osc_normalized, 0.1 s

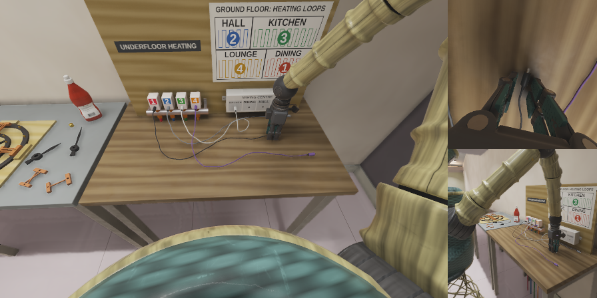R 651 -360 19, -1 0 -100, -96 29 1, 28. Base. Head -12 49. Camera 126 -17 595, 64 -14 -76, -22 -98 0

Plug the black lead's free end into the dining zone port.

[0.000, 0.000, 0.000, -0.001, -0.006, 0.000, 0.50, 0.000, 0.000, 0.000, 0.000, 0.000]
